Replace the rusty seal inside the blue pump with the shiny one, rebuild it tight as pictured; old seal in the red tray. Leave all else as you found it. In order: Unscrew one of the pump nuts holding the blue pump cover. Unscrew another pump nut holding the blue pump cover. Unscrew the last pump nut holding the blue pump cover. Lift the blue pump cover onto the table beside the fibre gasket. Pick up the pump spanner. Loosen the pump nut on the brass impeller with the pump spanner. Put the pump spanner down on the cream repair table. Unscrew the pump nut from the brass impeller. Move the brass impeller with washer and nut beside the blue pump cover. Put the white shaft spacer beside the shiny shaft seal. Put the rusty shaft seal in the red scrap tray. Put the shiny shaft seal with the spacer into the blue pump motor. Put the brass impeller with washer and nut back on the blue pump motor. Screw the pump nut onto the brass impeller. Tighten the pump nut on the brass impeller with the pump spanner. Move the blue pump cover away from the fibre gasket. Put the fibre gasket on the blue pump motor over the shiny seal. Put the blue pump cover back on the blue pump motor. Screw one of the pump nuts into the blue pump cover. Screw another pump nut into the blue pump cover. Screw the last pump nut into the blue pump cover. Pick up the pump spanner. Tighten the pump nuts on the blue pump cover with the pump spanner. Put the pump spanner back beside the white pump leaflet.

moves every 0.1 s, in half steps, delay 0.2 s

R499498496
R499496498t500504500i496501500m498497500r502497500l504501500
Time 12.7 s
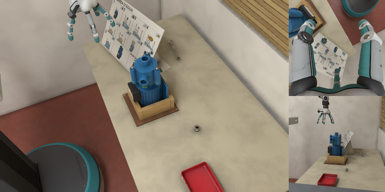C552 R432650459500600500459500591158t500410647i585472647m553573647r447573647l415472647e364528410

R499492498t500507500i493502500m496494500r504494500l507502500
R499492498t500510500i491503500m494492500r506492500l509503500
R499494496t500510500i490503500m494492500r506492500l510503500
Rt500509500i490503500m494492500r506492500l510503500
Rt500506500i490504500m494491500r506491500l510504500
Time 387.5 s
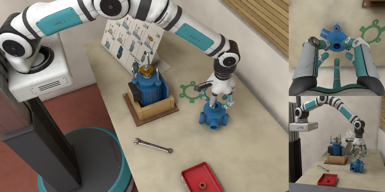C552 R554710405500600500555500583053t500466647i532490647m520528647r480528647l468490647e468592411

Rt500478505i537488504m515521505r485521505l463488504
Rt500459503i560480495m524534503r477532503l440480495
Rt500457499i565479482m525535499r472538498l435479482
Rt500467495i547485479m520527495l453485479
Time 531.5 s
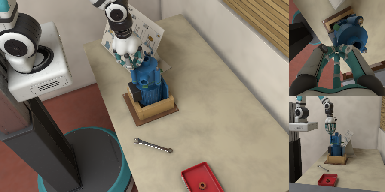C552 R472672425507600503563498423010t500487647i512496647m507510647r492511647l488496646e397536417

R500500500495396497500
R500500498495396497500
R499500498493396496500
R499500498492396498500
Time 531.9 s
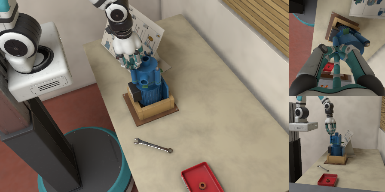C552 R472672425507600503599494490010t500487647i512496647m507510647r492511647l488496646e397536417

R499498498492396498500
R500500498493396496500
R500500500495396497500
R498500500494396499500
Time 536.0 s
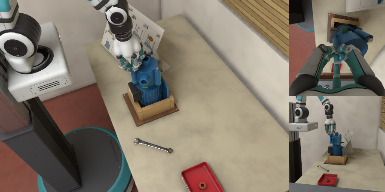C552 R472674425507600503587495451010t500486647i513496647m507510647r492510647l487496647e400536418

R500504498507606504500t500506497
R500504498506606501500
R500504498506606501500i496503497r502496498l506498498
R500504500508606502500t500506497
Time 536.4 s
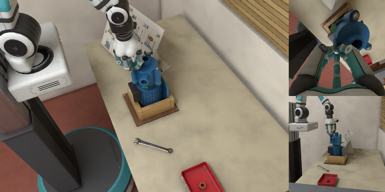C552 R472674425506600503528501404010t500486647i512496647m507510647r492511647l487497647e400536418

R500504498507606504500r502495498
R500504498507606504500t500506497l507497498
R500504500508606502500r501494497
R500504500506606501500m497498497r499492497l507498497
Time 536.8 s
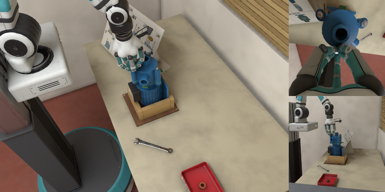C552 R472674425506600502452505412010t500487647i512496647m507510647r493512647l487497647e400536418

R500504500506590501500l507498496
R500504500504550501500r498492497l508498496
Rm496497498r498491497
hold
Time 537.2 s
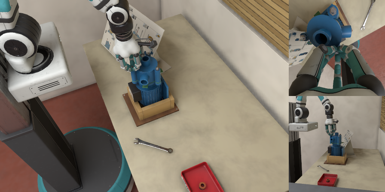C552 R472674425506600502406507468010t500487647i512497647m507511646r494513647l487496647e400536418

Rt500507496r498491497l507500496
R500500498m497496498r499491497l508500496
R500492498i495501497r499491497l508501496
R500488500498484500500t500507497r500491497
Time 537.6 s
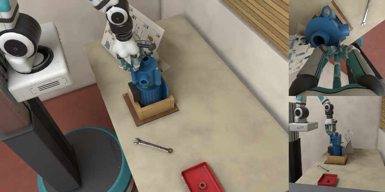C552 R472674425506600503404507474010t500487647i512497647m507511646r493512647l487495647e400536418

R500490500497442497500
R500496498495408497500t500501500i498500499r503496498l502501499
R499498498495396497500t500498501i500499501m501499500r502501500l500501500
R499500498494394499500i501499501m502500501r502502500l499502500
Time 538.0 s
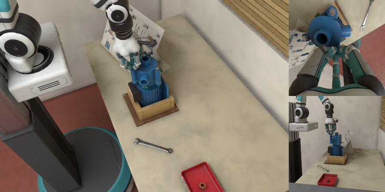C552 R472673425506600502410507456006t500490646i511497645m505510646r490507646l489495646e398536418

R499500498492394498500r502502500l499502500
R500500498493394496500l500501500
R500498500495394497500m501500500
R498498500494394499500
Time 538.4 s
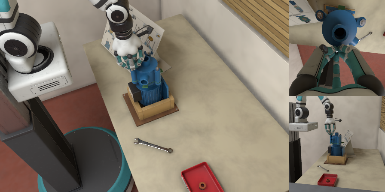C552 R472673425506600502467504406008t500488647i512496647m507510647r492510647l487495647e398536418

R499500498493394496500
R500500498493394496500
R500498498492394498500
R500498498494392499500
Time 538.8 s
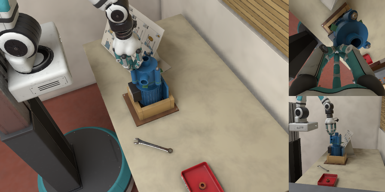C552 R472673425507600503544499410009t500488647i512496647m507511647r492510647l487496647e398536418

R498500500494392499500
R499500498493394496500
R499500498493394496500
R500498498494394499500
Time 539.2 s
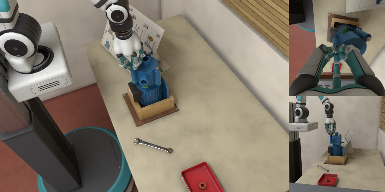C552 R472672425506600503595495469009t500488647i512496647m507511647r492510647l487496647e398536418

R500500500494394499500
R500500498493394496500
R499500498493394496500
R498498500493394496500
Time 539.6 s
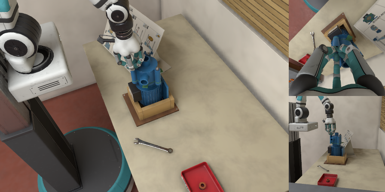C552 R472673425506600503588493546009t500488647i512496647m507511647r492510647l487496647e398536418

R498498500492394498500
R500500498492394498500
R500500498495394497500
R500498498495394497500
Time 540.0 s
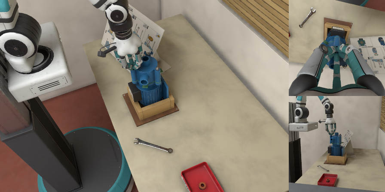C552 R472672425506600502529496596009t500488647i512496647m507511647r492510647l487496647e398536418

R499498498493394496500
R499500498493392496500
R498500500492392498500
R500500500492394498500
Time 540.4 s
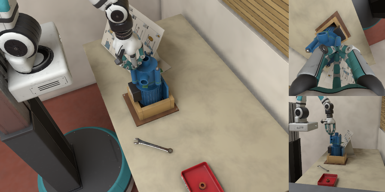C552 R472672425507600503452501588009t500488647i512496647m507511647r492510647l487496647e398536418

R500498498495400497500
R499498498497434497500
R499500498498474500500
hold
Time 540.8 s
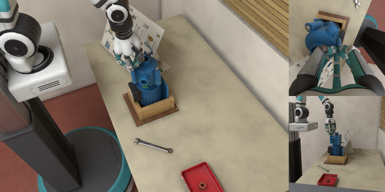C552 R472673425506600503404505528009t500488647i512496647m508511647r492510647l487496647e398536418

hold
R500508500
R500514500500508500500
R500512498504544501500
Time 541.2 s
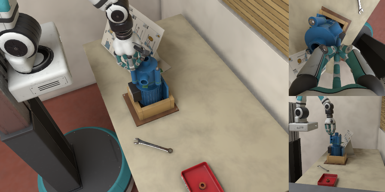C552 R472673425506600502402506517009t500488647i512496647m508511647r492510647l487496647e398536418

R500508498506582501500
R500506498506602501500m498499499r502499499
R500504500508606502500m497499499l502500499
R500504500508606502500m496499499
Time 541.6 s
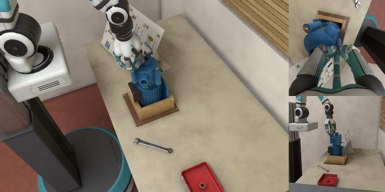C552 R472674425506600503411504546011t500487647i513495647m510510647r492511647l487496647e400536418

R500504498507606504500t500501499i498502499
R500504500507606504500r502498499
R500504500507606504500t500502499i498503499m496498499l502499499
R500504498507606504500r500497499
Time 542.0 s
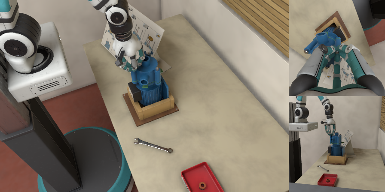C552 R472674425507600503469500595011t500487647i513495647m509511647r493512647l487497647e400536418

R500504498507608504500i498505499
R500504500508608502500t500502499i498505499m496497498r500496498
R500504500506606501500
R500504498507606504500i497505498l503499499
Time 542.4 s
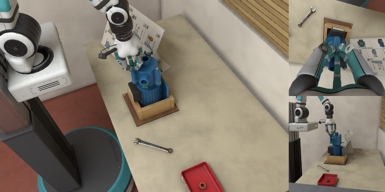C552 R472674425506600503545495589011t500486647i513494647m508511648r494511647l488496647e400536418

R502504499507606504500m496497497
R500504498507606504500t500503499r500496499
R500504498508606502500i499501499l504499499
R500504498508608502500t500504498
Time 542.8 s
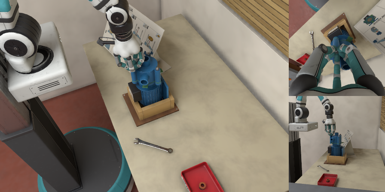C552 R472674425506600503595493532010t500486647i513496647m509509647r493511647l487496647e400536418

R500504498507608504500i498500499
R500504500507606504500l504498499
R500504500507606504500t500505498i497501499l504498499
R500504500508606502500m497498498r501496498
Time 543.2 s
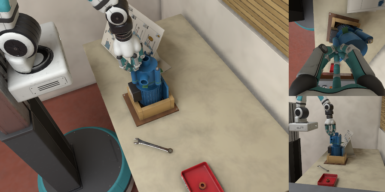C552 R472674425507600503589495455010t500486647i513496647m507510646r492510647l487497647e400536418

R500504500508606502500t500505497l505497498
R500506500508606502500l506496498
R500504498507606504500t500505497i497502498
R500504498507608504500t500506497
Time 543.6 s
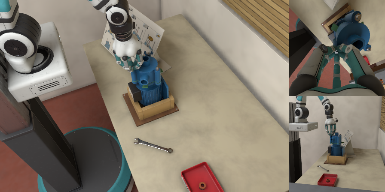C552 R472674425507600503533501405010t500486647i513495647m507510646r492510647l487497647e400536418

R500504498505608503500m497498499
R500504500505606503500r502496498
R500504500508606502500
R500504498508606502500i497502498l506499497
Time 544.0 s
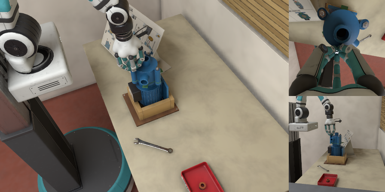C552 R472674425506600502456505410010t500487647i512496647m507511646r492511647l487495647e400536418

R500504498506596501500t500506497m497497498
R500504500504560501500r501495498
Ri497502498l506500497
Ri496502498
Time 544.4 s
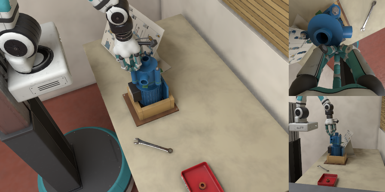C552 R472674425506600502407507464010t500487647i512496647m507510647r493511647l487495647e400536418

Rr501494497l506501497
R500502498
R500494498r501493497
R500488498500492500500t500507497l506502497
R500490498496454499500l506502497
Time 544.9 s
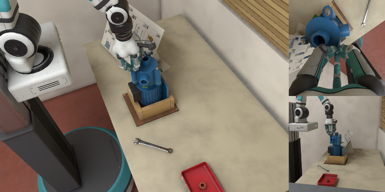C552 R472674425506600503404507473010t500487647i513496647m508510647r493511647l488495647e400536418

R500496500495416497500t500501500i499500500m499498499r501497499l501501500
R500498500495398497500t500498501i500499501m501499500r501501500l499500500
R499498498494396499500m501500500
R499500498492396498500t500498500i500499500m501500500r501501500
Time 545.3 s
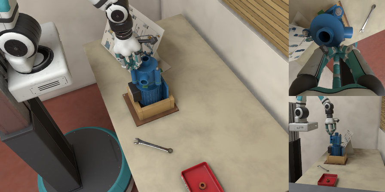C552 R472673425507600502418507443006t500490646i511497646m506510646r492508646l489496646e398536418

R500500498493396496500
R500500500495396497500l501501500
R499498498494396499500
R499498498494394499500
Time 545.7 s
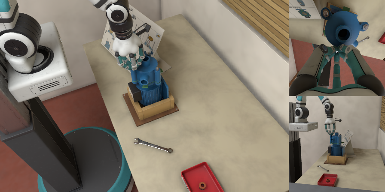C552 R472673425507600502481503402009t500487646i512496647m507511647r492510646l487495647e398536418

R500498498495394497500
R500500498493396496500
R499500498493396496500
R498500500492396498500
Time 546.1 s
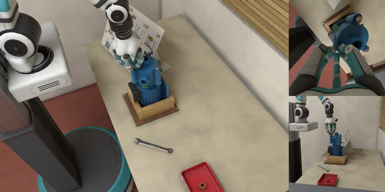C552 R472672425506600503556499417009t500487646i512496647m507511647r493510646l488496647e398536418

R498498500492396498500
R500498500494396499500
R500500498494396499500
R500500498495396497500
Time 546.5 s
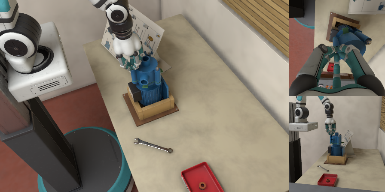C552 R472673425507600502598494481009t500487646i512496647m507511647r493510647l488496647e398536418

R499500498493394496500
R499498498493394496500
R498498500492396498500
R500498498492396498500
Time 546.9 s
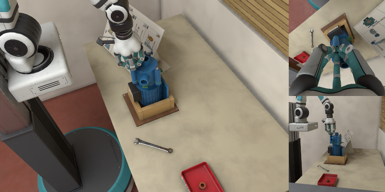C552 R472673425507600503583493555009t500487646i512496647m507511647r493510647l488496647e398536418

R500500498495396497500
R499500498495396497500
R498500500492396498500
R498498500492396498500
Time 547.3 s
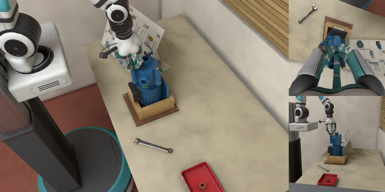C552 R472673425507600503520496598009t500487646i512496647m507511647r493510647l488496647e398536418

R500498498495396497500
R500500498495396497500
R499500498493394496500
R499498498493394496500
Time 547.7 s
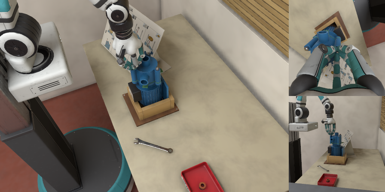C552 R472672425506600503446501584009t500487646i512496647m507511647r493510647l488496647e398536418

R498498500494408499500
R500500500496448499500
R500500498
hold
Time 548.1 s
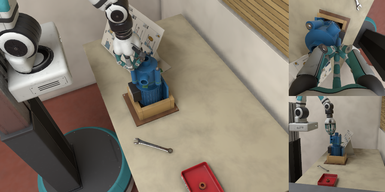C552 R472672425506600503403505524009t500487646i512496647m507511647r493510647l488496647e398536418

hold
R498508500
R498514500502506500500
R500512498504542501500
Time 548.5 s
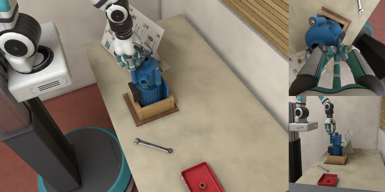C552 R472673425506600502402506517009t500487646i512496647m508511647r493510647l488496647e398536418

R500508498506582501500
R500506498506602501500t500501500
R500506500507606504500i499502499
R502506500507606504500m498501501
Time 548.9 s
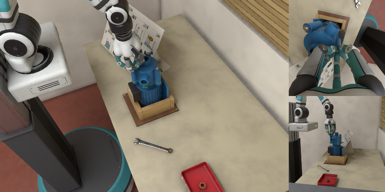C552 R472674425507600503411504546010t500487647i513495647m509509646r492511647l487496647e400536418

R502506499507606504500t500502500
R500506498506606501500i498502499m498502501l502500499
R500506498506606501500m497502501
R502506500508606502500t500502499m497502501r501498499
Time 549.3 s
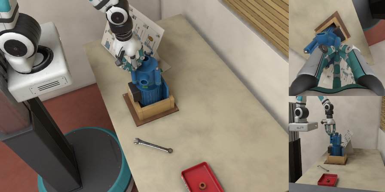C552 R472674425506600503469499595010t500487647i513495647m509509646r492511647l487496647e400536418

R500504500507608504500l502499499
R500504498507606504500
R500504500508606502500
R502504500508606502500t500502498m498498498r500498499
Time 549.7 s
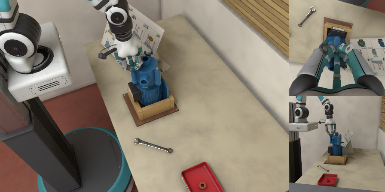C552 R472674425507600502545495589011t500487647i513495647m507512648r493511647l488497647e400536418

R502504499507606504500t500503498i498503499
R502504499507606504500i497503499r500497499l503499499
R500504498507606504500i498502499
R500504498508606502500m497500499
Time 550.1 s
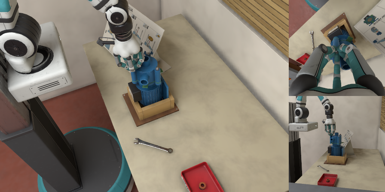C552 R472674425507600503594493532010t500486647i513495647m509510647r493511647l487496647e400536418

R500504498508608502500i497501498
R502504499507608504500t500504498i497502498
R500504498507606504500m497499499l503499498
R500504498505606503500r501497499
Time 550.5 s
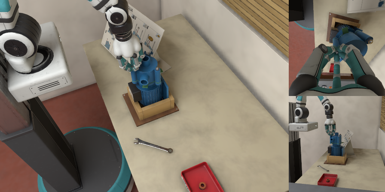C552 R472674425507600503590495456010t500487647i513496647m507511647r492510647l487496647e399536418

R500504500506606501500l504499499
R500504498508606502500i497503499m498499499l504499499
R500504498508606502500t500504498
R502504500507606504500m499499500l505499499
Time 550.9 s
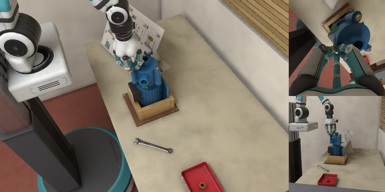C552 R472674425507600502533500406010t500487647i512496647m507511647r493511647l487496646e400536418

R502504500507606504500t500505498l505499498
R500504498508608502500m499498499r500495498l505499498
R500504498508608502500
R500504500508606502500t500503499l505499498
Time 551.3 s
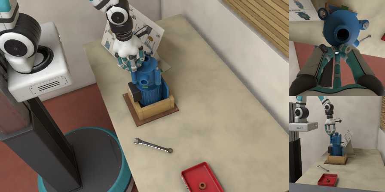C552 R472674425506600503457505410010t500488646i512496647m508511648r494513647l487496647e400536418

R500506498505596503500i497502498r499494498
R500506498503558503500r499493498
R500504498502522500500m497499499
hold
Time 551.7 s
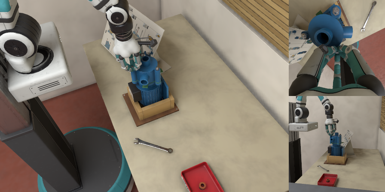C552 R472674425506600503407507464010t500488647i512496647m509510647r493512647l488496647e400536418

Rm496499499l505500497
Ri497502498r499492497
R500496500l505501497
R500488500498490500500
R500490498496454499500t500502499r500493497l503501499
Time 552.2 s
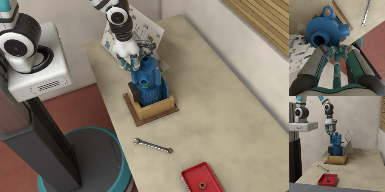C552 R472674425506600503404507473010t500488647i512496647m508510647r493512647l488495647e400536418

R500496498495416497500t500499500i499500500r501499499l500501500
R500498498495398497500i500499500m501499499r501501500
R498498500494396499500t500499500m501499500r502502500l500501500
R499500498494396499500i500499500m501500500l500501500
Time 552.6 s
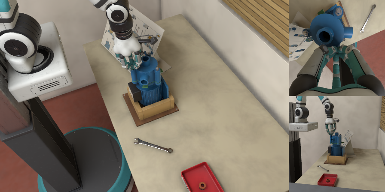C552 R472673425507600502418507443007t500489647i511497646m506511647r491508646l488495647e398536418

R500500498493396496500
R500498498493396496500
R498498500495396497500
R498500500494396499500
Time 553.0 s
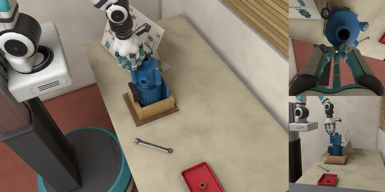C552 R472673425506600502482504402009t500487647i512496647m507511647r492510647l488496647e398536418

R499500498492396498500
R500500498493396496500
R500498498495396497500
R499498498494396499500
